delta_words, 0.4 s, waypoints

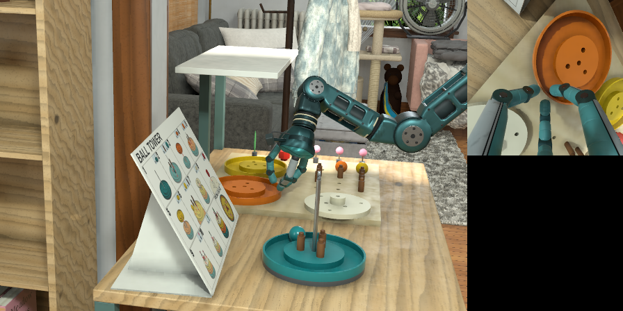R 135 521 1639, -31 94 17, -1 -18 98, 20, tips 0 -19 152, 16 9 152, -16 9 152. Base. Camera 585, 1 27 96, 100 -3 0

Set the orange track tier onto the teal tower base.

R right 1 down 24 near 1 cw 1 close 4t500504500i498498500m502499500 B500500500
